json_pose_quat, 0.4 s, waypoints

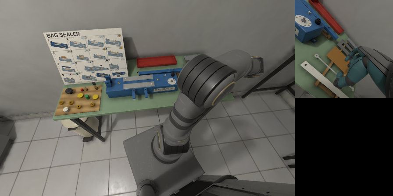R 236 -356 902, 0 1 -100, 96 -30 0, 23, tips 13 15 91, 13 65 91, 5 37 63. Base. Head -25 57. Camera 3 128 1374, 49 -23 -84, -42 -91 0
{"arm": {"position": [0.236, -0.356, 0.902], "rotation": [0.003, -0.805, -0.593, -0.001], "gripper": 0.023, "thumb": [0.013, 0.015, 0.091], "index": [0.013, 0.065, 0.091], "middle": [0.005, 0.037, 0.063]}, "base": [0.000, 0.000, 0.000], "head": [-0.436, 0.996]}

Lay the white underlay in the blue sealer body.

{"arm": {"position": [0.209, -0.395, 0.811], "rotation": [0.001, -0.807, -0.591, 0.000], "gripper": 0.024, "thumb": [0.014, 0.015, 0.091], "middle": [0.006, 0.037, 0.062]}}
